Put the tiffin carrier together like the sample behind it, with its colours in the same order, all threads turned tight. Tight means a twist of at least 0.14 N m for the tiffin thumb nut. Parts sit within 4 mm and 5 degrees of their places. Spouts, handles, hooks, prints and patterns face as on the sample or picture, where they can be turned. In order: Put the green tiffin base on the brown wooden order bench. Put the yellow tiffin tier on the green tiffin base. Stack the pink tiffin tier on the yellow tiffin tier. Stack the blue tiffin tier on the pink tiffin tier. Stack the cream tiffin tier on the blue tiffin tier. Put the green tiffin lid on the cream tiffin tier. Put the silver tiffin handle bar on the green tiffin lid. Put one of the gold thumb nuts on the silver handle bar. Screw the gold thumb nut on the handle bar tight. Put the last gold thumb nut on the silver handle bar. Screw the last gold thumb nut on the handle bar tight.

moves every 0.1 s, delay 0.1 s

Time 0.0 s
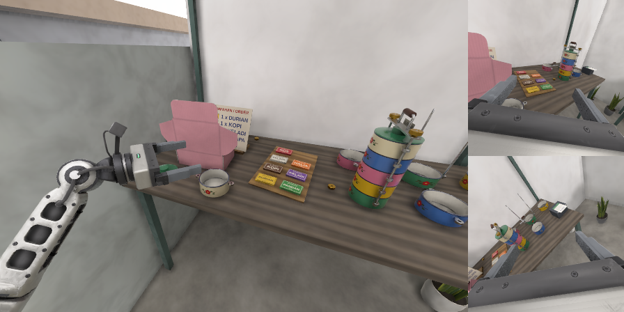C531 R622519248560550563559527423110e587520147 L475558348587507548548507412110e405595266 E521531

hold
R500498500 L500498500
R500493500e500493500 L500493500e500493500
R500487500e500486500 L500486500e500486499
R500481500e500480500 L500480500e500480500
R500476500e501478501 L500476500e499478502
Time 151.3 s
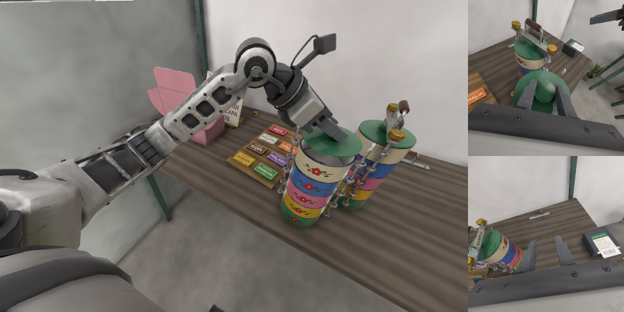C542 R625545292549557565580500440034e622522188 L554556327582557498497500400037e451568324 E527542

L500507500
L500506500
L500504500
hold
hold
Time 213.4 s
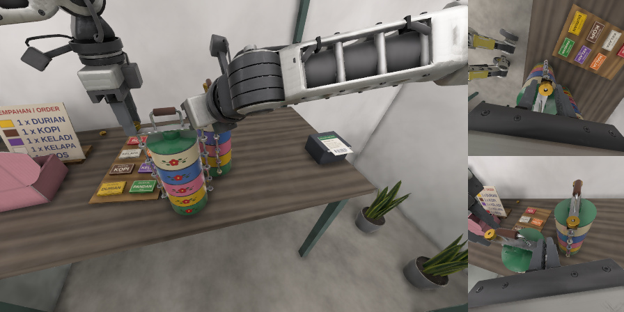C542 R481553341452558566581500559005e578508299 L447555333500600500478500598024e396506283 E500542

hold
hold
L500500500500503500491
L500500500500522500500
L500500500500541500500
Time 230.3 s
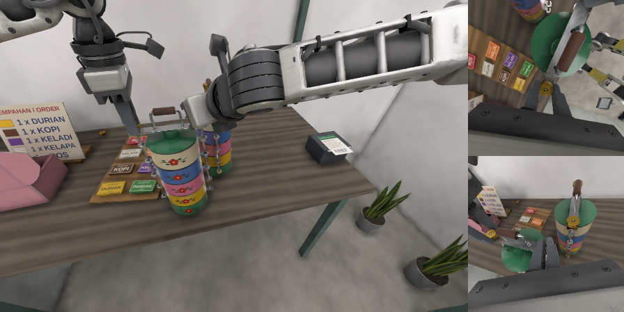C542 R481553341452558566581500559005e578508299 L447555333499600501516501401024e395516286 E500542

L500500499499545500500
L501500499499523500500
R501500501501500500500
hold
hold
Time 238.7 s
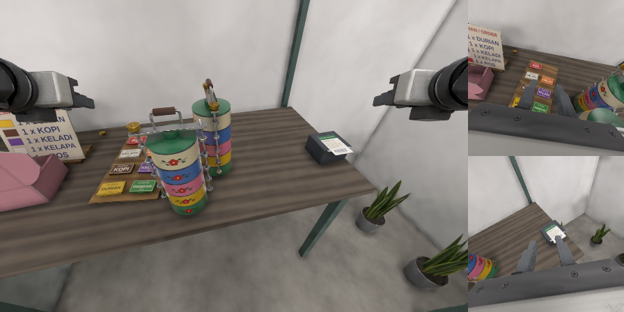C542 R584544343514554583598502482036e628525248 L418546342487558581599500516036e372527250 E500542

R494484512512499505500
R491480513514498507500
R488476514516497508500
R486472513517496509500
R482469512519493510500
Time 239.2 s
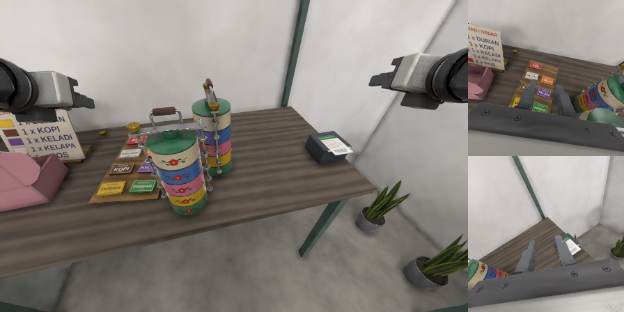C542 R578532350504530595597520490036e628526249 L418545342487558581599500516036e372527250 E500542

R479467509520491510500
R475466505519488510500
R470467501518485510500
R467469496518482510500
R464473490516479508500
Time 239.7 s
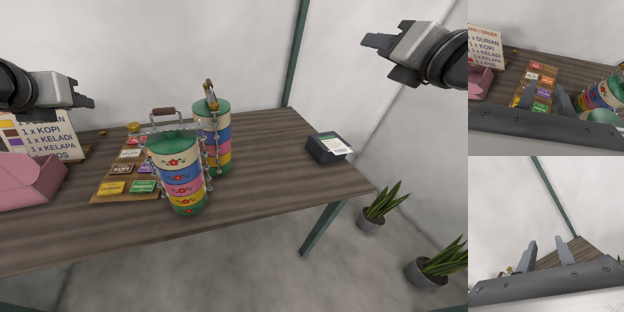C542 R564514352477494597590536523036e628527249 L418545342487558581599500516036e372527250 E500542

R461479484513477505500
R459487479509475503500
R458497475505473500500
R460507472502473497500
R463518471498475493500
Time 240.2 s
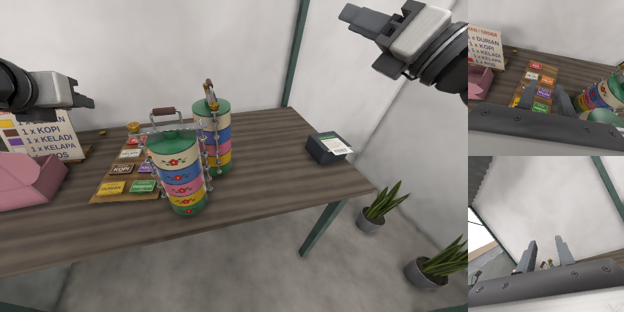C542 R544509342441480578570534562036e629530250 L418545342487558581599500516036e372527250 E500542

R468529472494477489500e500500500
R474538474490480485500e500498500
R483542477488484482500e500503501 Le500498500
R491541482487489481500e500505503
R500539487488495480500e500503502
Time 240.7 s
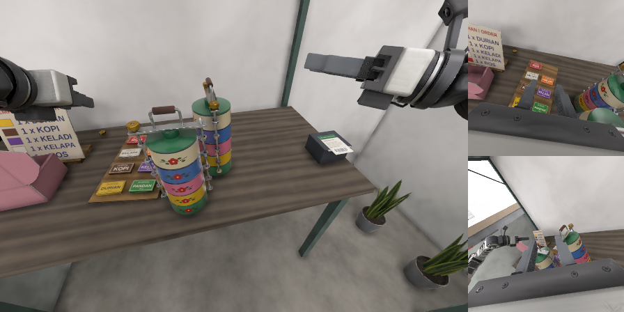C542 R530529327415513550552531580036e628532250 L418545342487557581599500516036e372527250 E500542

R508538494488500479500e500502503
R518537501488506479500e500502502
R526534507489511479500e501501501
R532528511491516480500e501501501
R537522515493520483500e500501502
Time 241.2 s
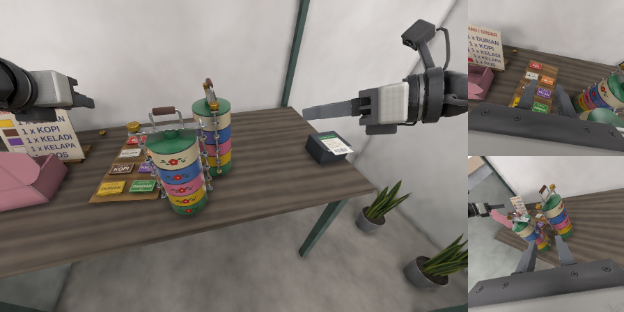C542 R539546328431550552569525568036e628532250 L418545342487558581599500516036e372527250 E500542

R540516517495522485500e500502502
R543510517498524487500e500502502
R543504516500525489500e500502501
R542498514501524492500e500502501 Le500496500
R539494513503523494500
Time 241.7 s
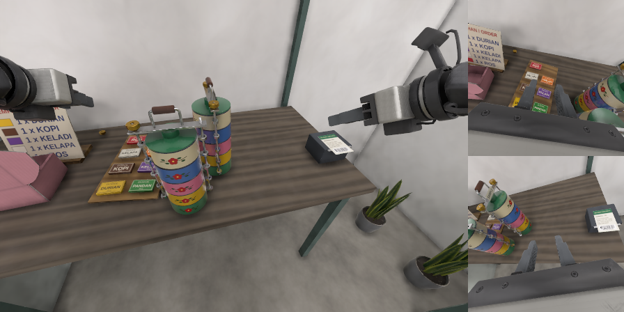C542 R561551336472566570595508530036e628533251 L418545342487558581599500516036e372526250 E500542

R536493510504522495500
R533491508505520496500
R529490506505518497500
R524491504505515498500
R518492503504512499500
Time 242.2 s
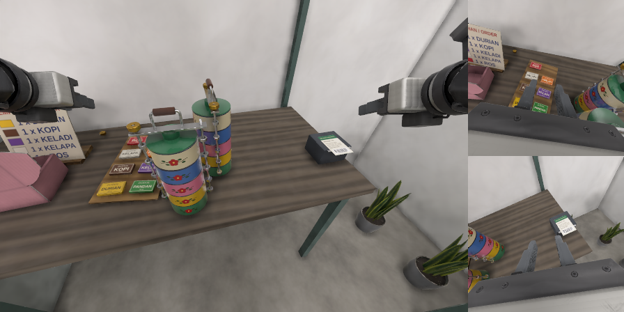C542 R579548341505561579600500493036e628534251 L418546342487557581599500516036e372527250 E500542

R513493501503509500500
R508496501502505500500
R504498500
R501500500
hold
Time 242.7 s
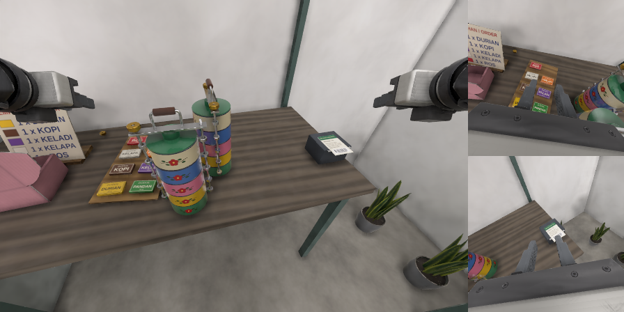C542 R585545341514558580598500482036e628534251 L418546342487558581599500516036e372527250 E500542

hold
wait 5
R499496499e500499501 L500495500e500495501
R499488499e500491501 L500488500e501488501
R500481500e500482501 L500480500e500480501
R501474501e500478501 L500475500e501477501
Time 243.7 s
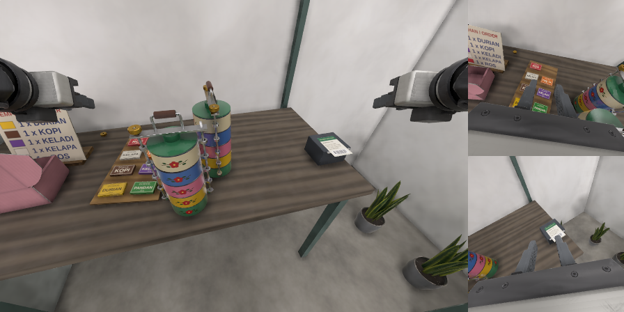C542 R584545341514558580598500483036e628533251 L418545342487558581599500516036e372525250 E500542

R500473500e499477502 L500472500e501476502
R500475500e500477501 L500475500e500477501
R500478500e500477500 L500478500e500477501
R500478500e500477500 L500479500e500477500
R500477500e500477500 L500478500e500477500
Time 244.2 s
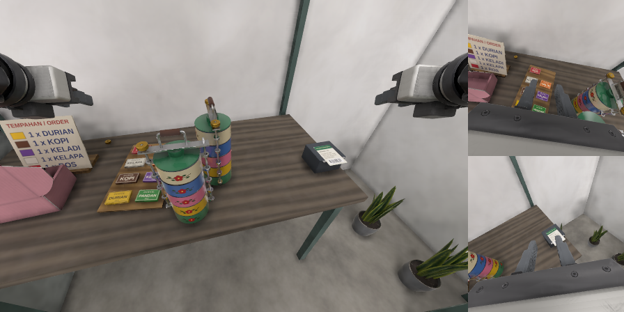C542 R584544341514558580598500483036e628533252 L418544342487558581599500516036e373525250 E500542

R500479500e500478499 L500479500e500478500
R500486500e501480498 L500485500e500480500
R500494500e501488499
hold
L499500500
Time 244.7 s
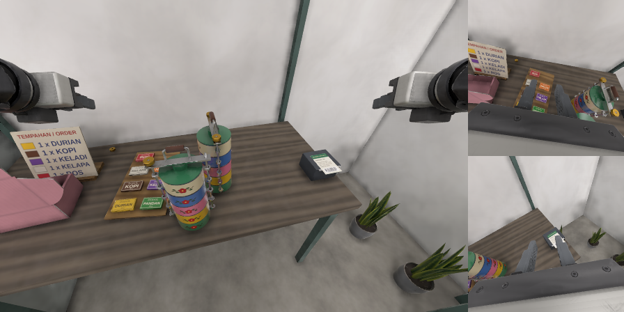C542 R584546341514558580598500482036e628534251 L418546342487558581599500516036e372527250 E500542

hold
hold
hold
L500500500 B500500507
B500500519
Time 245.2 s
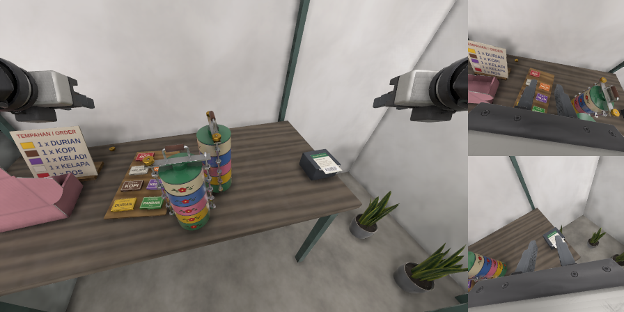C542 R584545341514558580598500483036e628534251 L417545342487557581599500516036e372527250 E500542

B500500534
L499500499500499500500 B500500547
R499500500 B500500558
R499500501 L499500500 B500500566
L499500500 B500500571
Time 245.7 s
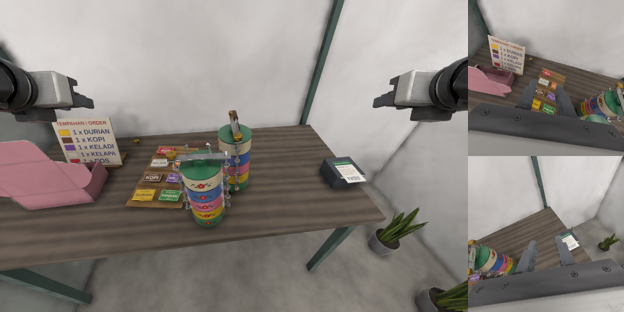C542 R584545341514558580598500483036e628534251 L417545342486557581599500517036e372527250 E500542

R499500500 B500500573
B500500572
B500500568
B500500560
B500500550
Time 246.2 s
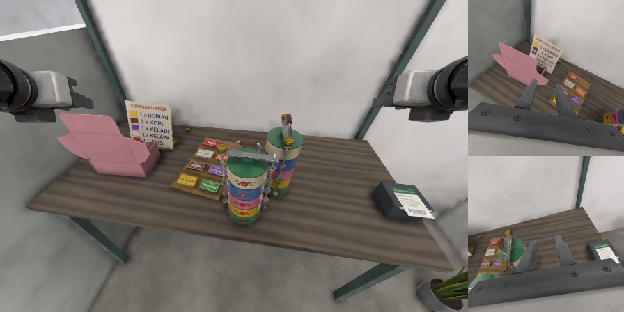C542 R584545341514558580598500483036e627534254 L417545342486557581599500517036e372527247 E500542

B500500538
R501499499 B500500524
R502499499 L501500501 B500500511
R502500499 L502500501 B503500509
B508500519
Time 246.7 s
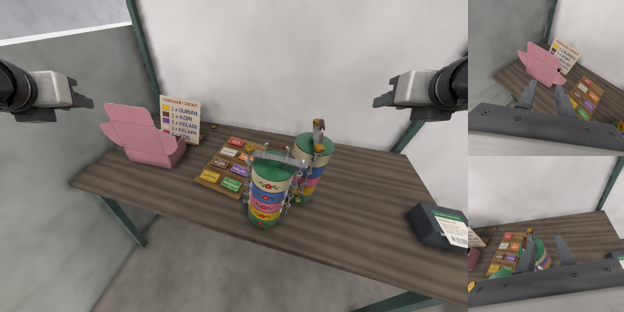C542 R584545341514558580598500482036e628534251 L418545342486557581599500517036e372527250 E500542

L499500501 B514500534
R498501502 L498501501 B520501547
R498500502 B524501558
L499501500 B527502566
B529502572
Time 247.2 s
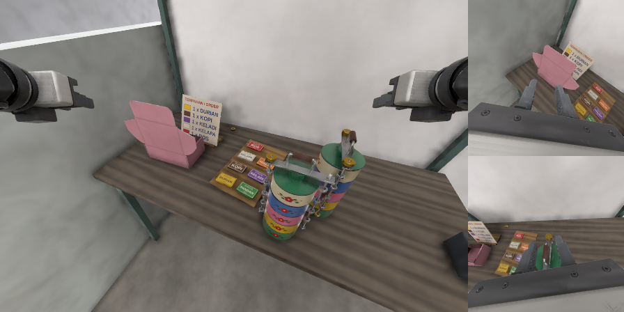C542 R584545341514558580598500483036e627534256 L417545342486557581599500517036e372527248 E500542

B530502574
L499500500 B529502572
R500500500 B528502568
B525502561
B521501552
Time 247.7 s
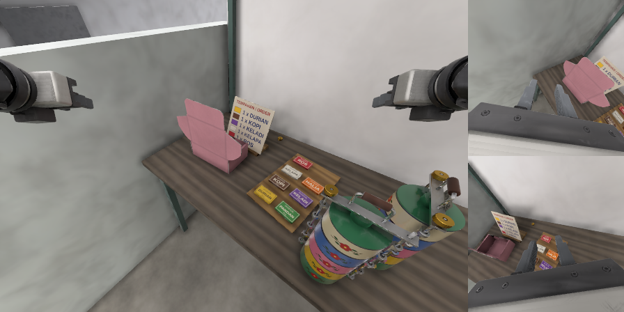C542 R584545341514558580598500483036e628534251 L417545342486558581599500517036e372527249 E500542

B516500540
R501499498 L501499499 B510500527
L502499500 B505500512
R502499498 L502499500
L501500500 B500500501
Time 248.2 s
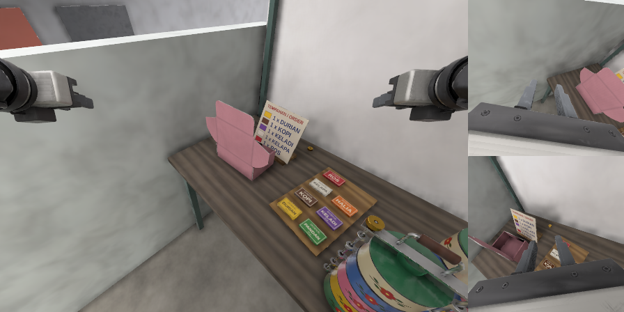C542 R584545341514558580598500482036e628534251 L418545342486557581599500517036e373527250 E500542

B501500503
B502500505
B503500507
B504500508
B504500509
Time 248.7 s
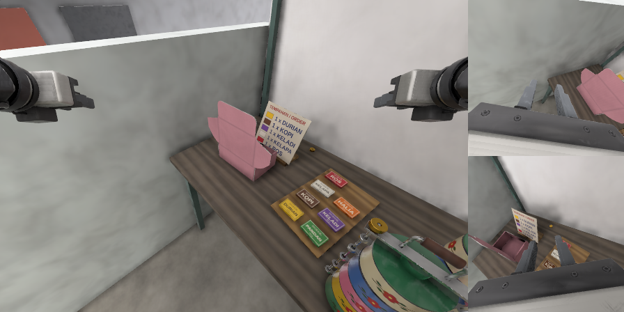C542 R585545341514558580598500483036e628534251 L418545342486557581599500517036e372527250 E500542

B504500510
B505500512
B505500513
B506500514
B506500515
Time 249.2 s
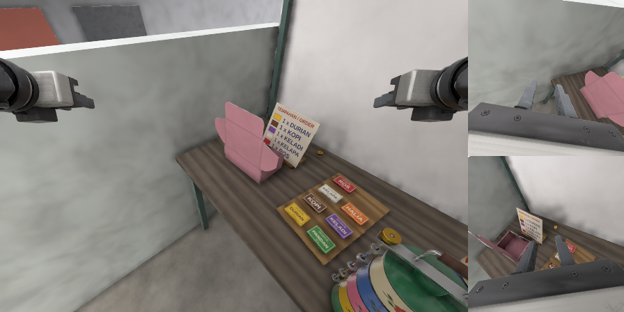C542 R584545341514558580598500483036e628534252 L418545342486558581599500517036e372527250 E500542

B506500516
B507500516
B507501517
B507501517
R499500500 B507500518
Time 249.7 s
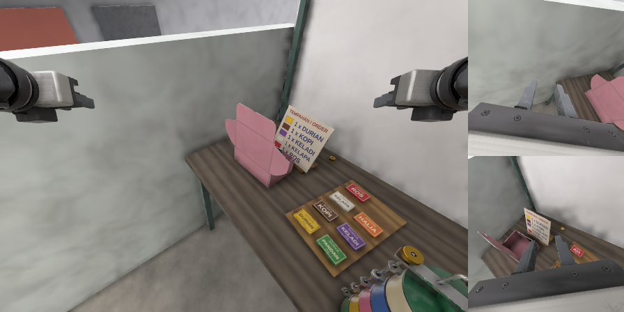C542 R584545341514558580598500483036e628534251 L418545342486558581599500517036e372527250 E500542

B507500518
B507500518
B507500517
B507500517
B507500517
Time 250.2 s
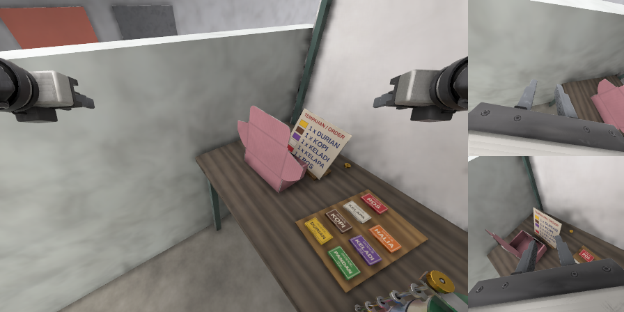C542 R584545341514558580598500483036e628534252 L418545342486557581599500517036e372527250 E500542

B507500516
B507500516
B506500515
B506500514
B505500513
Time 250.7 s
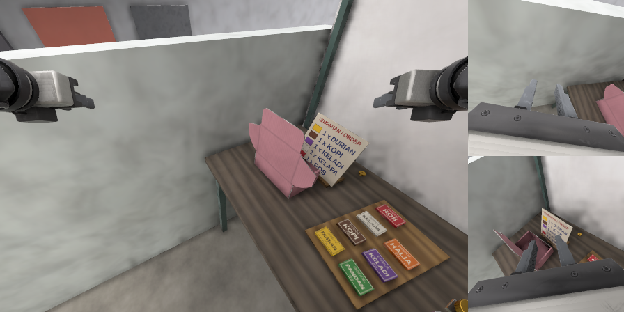C542 R584545341514558580598500483036e628534252 L418545342486558581599500517036e372527250 E500542

B505500512
B504500511
B504500509
B503500508
B503500507
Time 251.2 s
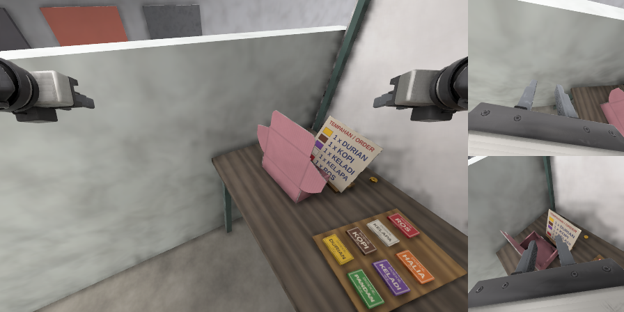C542 R584545341514558580598500483036e628534251 L418545342486557581599500517036e372527250 E500542

B502500506
B502500504
hold
hold
hold
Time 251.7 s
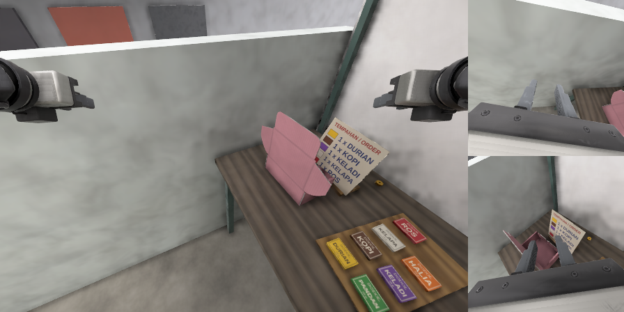C542 R584545341514558580598500483036e628534251 L418545342486558581599500517036e372527250 E500542

hold
hold
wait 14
B500500507
B500500523
R499500500 L499500500 B500500539
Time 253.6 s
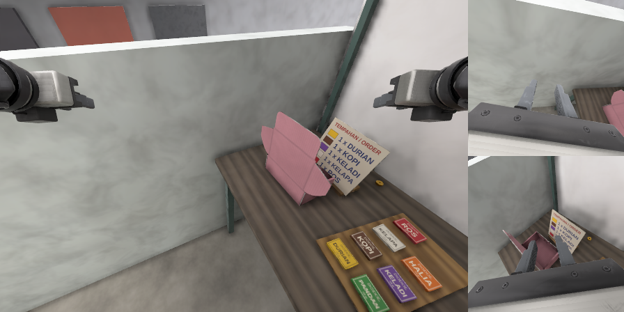C542 R584545341514558580598500483036e628534253 L418545342486557581599500517036e372527248 E500542

R498500501 L498500499 B500500546
B500500540
B500500525
R502500499 B501500513
L502500501 B505500518
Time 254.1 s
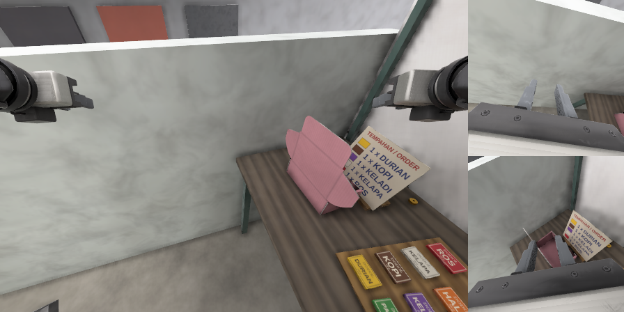C542 R584545341514558580598500482036e628534252 L417545342486557581599500517036e372527249 E500542

R500500500 B510500535
L498501501 B514501550
R498500502 B515501557
B514501555
B512500545
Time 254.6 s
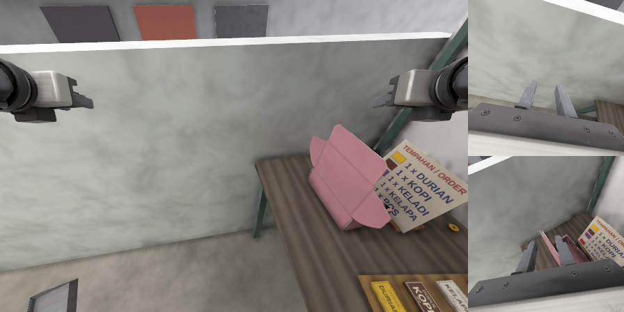C542 R584545341514558580598500483036e628534251 L417545342486558581599500517036e373527250 E500542

B507500528
R501500499 L501500500
R502500498 L502500500
hold
R500500500
